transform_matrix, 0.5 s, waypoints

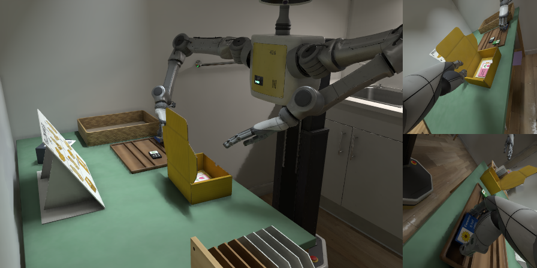R 475 -357 827, 26 -1 -96, 2 100 0, 81, tips 11 5 134, 24 103 138, 6 101 135, -11 101 131. L 422 345 977, 8 -6 -99, -70 70 -10, 40, tips 30 -104 101, 29 -155 105, 5 -166 110, -19 -156 105. Base. Camera 1070 1127 1396, -46 -83 -33, -88 48 0
right matrix: -0.964 0.020 0.263 0.475 0.018 1.000 -0.008 -0.357 -0.263 -0.002 -0.965 0.827; gripper: 0.081; thumb: 0.011 0.005 0.134; index: 0.024 0.103 0.138; middle: 0.006 0.101 0.135; ring: -0.011 0.101 0.131
left matrix: -0.707 -0.702 0.084 0.422 -0.707 0.705 -0.059 0.345 -0.018 -0.101 -0.995 0.977; gripper: 0.040; thumb: 0.030 -0.104 0.101; index: 0.029 -0.155 0.105; middle: 0.005 -0.166 0.110; ring: -0.019 -0.156 0.105
base: 0.000 0.000 0.000

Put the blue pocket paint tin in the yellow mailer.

right matrix: -0.966 0.020 0.258 0.475 0.019 1.000 -0.007 -0.348 -0.258 -0.002 -0.966 0.878; gripper: 0.066; thumb: 0.010 0.024 0.133; index: 0.024 0.099 0.138; middle: 0.006 0.091 0.134; ring: -0.011 0.096 0.131
left matrix: -0.707 -0.702 0.085 0.422 -0.707 0.705 -0.059 0.345 -0.018 -0.102 -0.995 0.978; middle: 0.005 -0.166 0.111
